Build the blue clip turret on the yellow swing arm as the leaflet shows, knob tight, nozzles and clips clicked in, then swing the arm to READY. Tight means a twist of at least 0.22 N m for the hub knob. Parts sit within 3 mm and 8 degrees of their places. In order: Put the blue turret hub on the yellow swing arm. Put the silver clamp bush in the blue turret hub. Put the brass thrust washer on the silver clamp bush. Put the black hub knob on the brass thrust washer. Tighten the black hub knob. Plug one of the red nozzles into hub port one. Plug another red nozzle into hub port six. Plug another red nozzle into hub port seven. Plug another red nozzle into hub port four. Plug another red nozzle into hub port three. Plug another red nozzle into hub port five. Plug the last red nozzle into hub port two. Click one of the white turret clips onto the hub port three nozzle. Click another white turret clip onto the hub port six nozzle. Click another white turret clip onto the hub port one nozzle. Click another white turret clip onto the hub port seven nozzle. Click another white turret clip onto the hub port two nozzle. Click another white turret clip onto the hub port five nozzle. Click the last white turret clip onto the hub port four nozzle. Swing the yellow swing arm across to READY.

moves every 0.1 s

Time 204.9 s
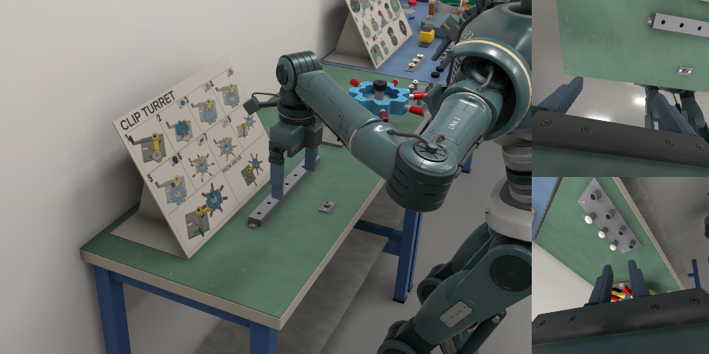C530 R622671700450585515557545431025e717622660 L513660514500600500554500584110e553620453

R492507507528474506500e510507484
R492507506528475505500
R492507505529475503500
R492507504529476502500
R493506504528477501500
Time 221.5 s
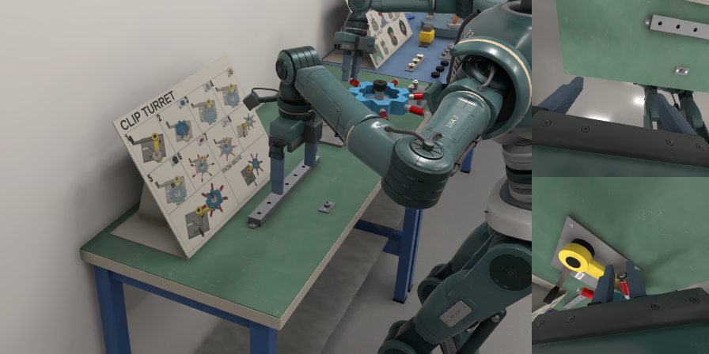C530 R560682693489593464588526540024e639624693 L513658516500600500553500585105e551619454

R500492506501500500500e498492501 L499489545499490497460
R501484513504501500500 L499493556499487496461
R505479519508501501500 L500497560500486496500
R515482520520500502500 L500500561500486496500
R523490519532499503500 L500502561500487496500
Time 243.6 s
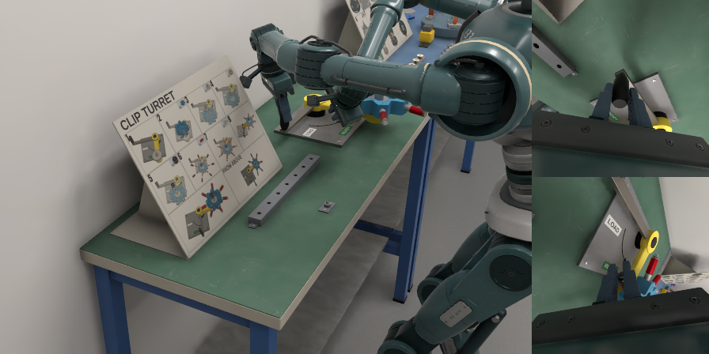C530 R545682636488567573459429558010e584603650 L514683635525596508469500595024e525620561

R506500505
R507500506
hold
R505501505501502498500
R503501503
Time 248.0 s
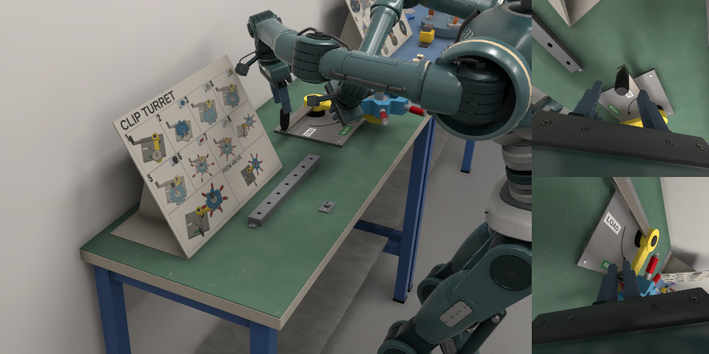C530 R545682637489567574459429558010e584603650 L512674633524597508469500595055e524616559

L506476457
L511483445500499499500
L513488442
L512492440
L511494439499501500500e495493441
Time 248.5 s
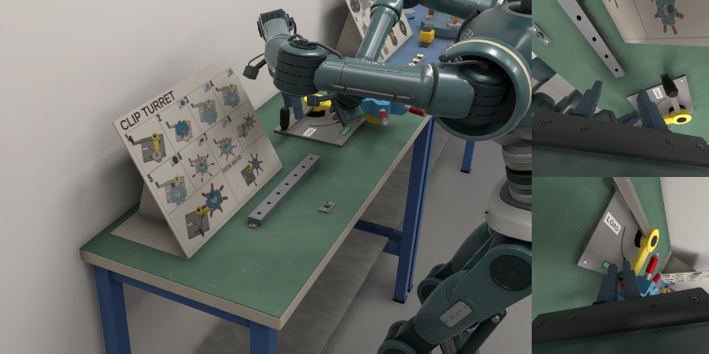C530 R545682637489567574459429558010e584603650 L518666603524597509469499595055e514609527

L510495438499501501500e501491439
R499500498500500501515 L508495438498500502500e505496442
L505496438498500503500e510500442
R498499498 L503497438498500504500e515501441
R499497497 L501498438498500504500e520503443
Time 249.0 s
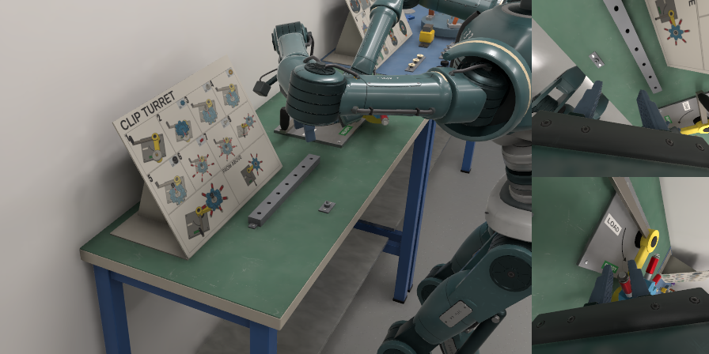C530 R545682636488567574460429558025e584603649 L521663569517598507469499595055e519607494

R498494493499499500500 L499497439497500504500
R494489485498498499500 L495497438497500505500
R488483479496498498533 L492497438498500505500
R477480486487497492500 L490498438498500506500
R467482498476496487500 L487497440497501506500
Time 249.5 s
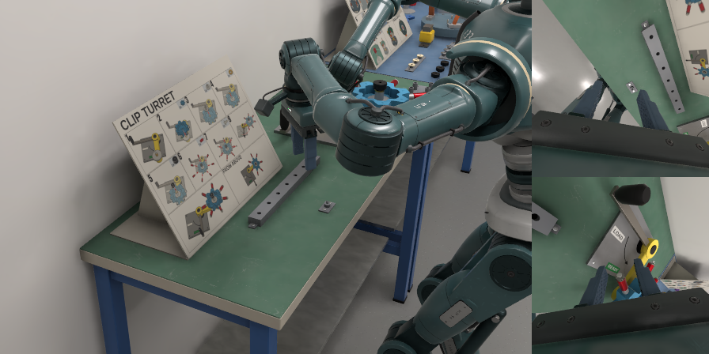C530 R537674629492577563451442565047e583600648 L518661535507600503469499595055e536613466

R459485508469495487500 L484497443497501506500
R456488512466493490500 L484497446497500505500
R458492512465491495500 L489498459498500503500
R463498511467490499500 L494499475498500502500
R474506509476494501500 L497499488
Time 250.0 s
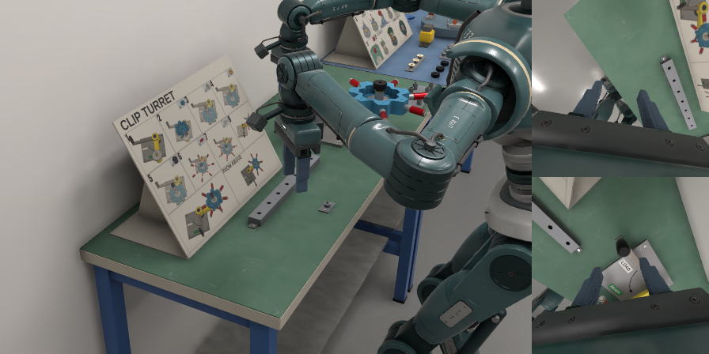C530 R516669634500600507436495576058e586608656 L513660514500600500469500595055e553620453

R486511505487498501500
R495508501
R499503500499500500500
hold
hold
hold
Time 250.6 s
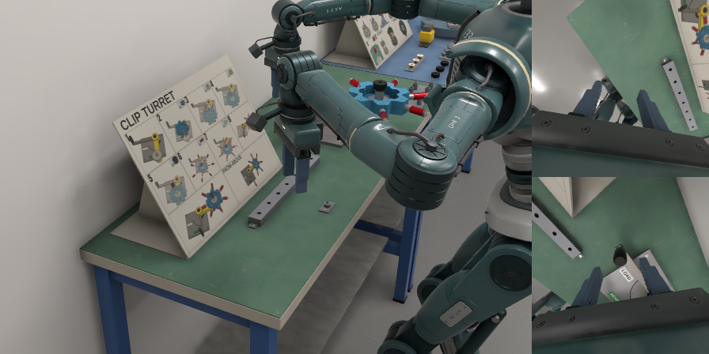C530 R513672634500600500435500576058e585612656 L513660514500600500469500595055e553620453

hold
hold
R501500500
hold
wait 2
R499508499
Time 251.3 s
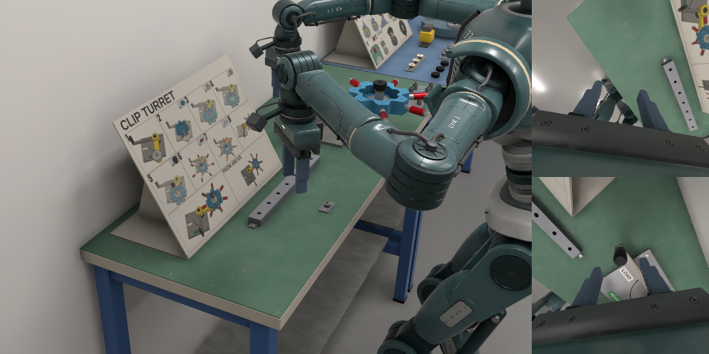C530 R514672634500600500435500576058e586612656 L513660514500600500469500595055e553620453

R499517499
R499523499
R499523500
R500518500
R500511500
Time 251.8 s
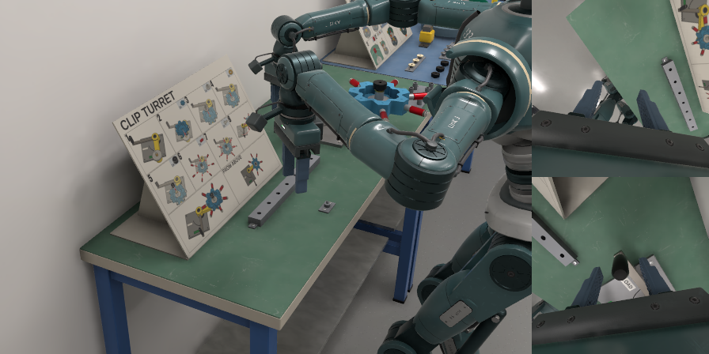C530 R513682634500600500435500576058e585618655 L513660514500600500469500595055e553620453

R500505500
hold
hold
R500500500500500500460
R500500500500500500460
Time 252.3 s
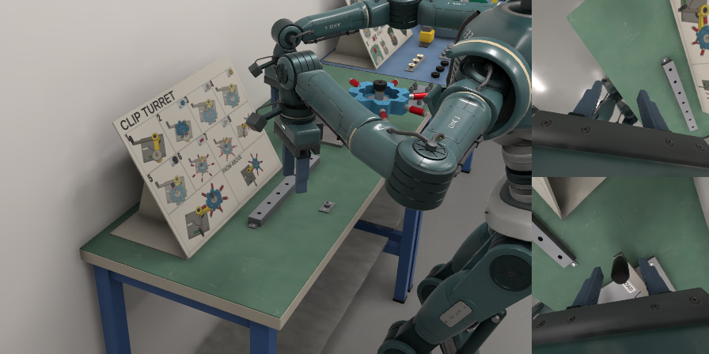C530 R513684634500600500435500576052e585618655 L513660514500600500469500595055e553620453

R500500500500500500460
R500500500500500500460
R500500500500500500466
hold
hold
hold
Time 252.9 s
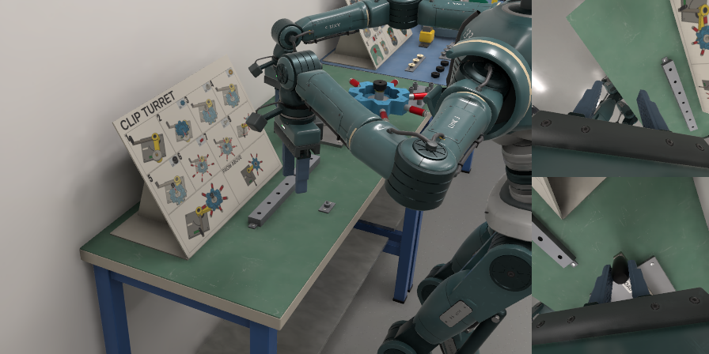C530 R513684634500600500435500576025e585618655 L513660514500600500469500595055e553620453

R503500498500498500500
R507500496500496500500
R515500493500491500500
R523500490500487499500
R534500487500483499500
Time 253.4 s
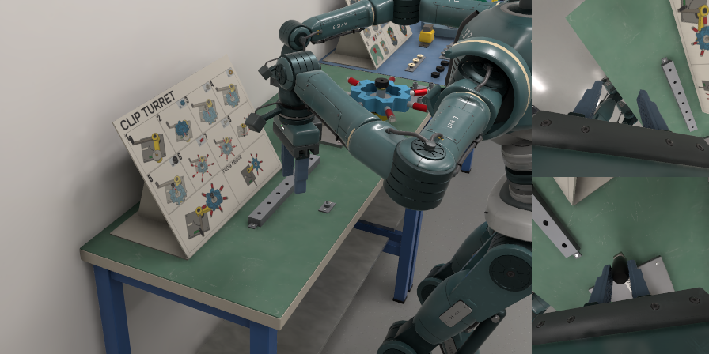C530 R519684631499600500424499565025e588617660 L513660514500600500469500595055e553620453

R540500488500479499500
R543500491500477499500
R545501495500476499500
R546501499500476499500
R546501503500476499500
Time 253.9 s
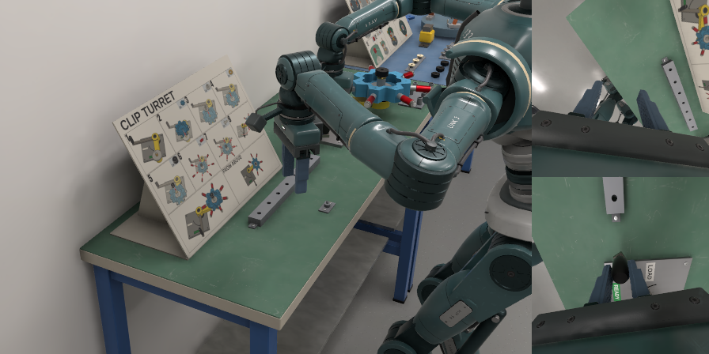C530 R542683629499600500403499525025e599615673 L513660514500600500469500595055e553620453

R546501508500476499500
R546501512500475499500e531494522
R544501517500476499500
R543501521500476499500
R540501525501476499500
